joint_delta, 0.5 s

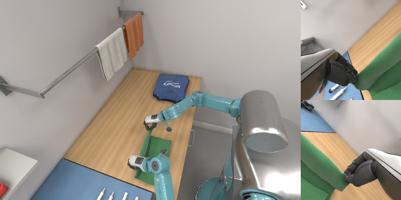R joints 84 30 -65 105 32 -80 57, 639 -95 905, 24 3 -97, 96 13 24, 0, tips 15 36 125, 22 50 125, 4 50 127. L joints 71 32 -48 112 26 -90 51, 624 154 905, 24 -1 -97, -97 2 -24, 0, tips 15 -36 125, 22 -50 126, 4 -50 126. Torso joints 180. Base. Camera 385 444 1730, 28 -66 -69, -94 -33 -6

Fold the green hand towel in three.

R500500500500499500500500t506540479i496477487m501484491 L499501500500499501500500t505460479i495527485m501515491 B448500501
